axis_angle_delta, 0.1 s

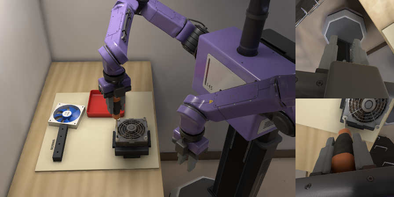R 476 -124 229, 1 0 -100, -100 0 -1, 30. L 370 158 183, 0 0 -100, 24 -97 0, 27. Camera 783 638 948, -38 -67 -64, -88 48 2

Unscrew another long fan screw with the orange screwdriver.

right position: 0.0 -0.1 -0.3; rotation: 0.00 0.00 1.00 24.0; gripper: 2.0
left position: 0.1 0.0 0.0; rotation: 0.15 0.37 0.92 0.1
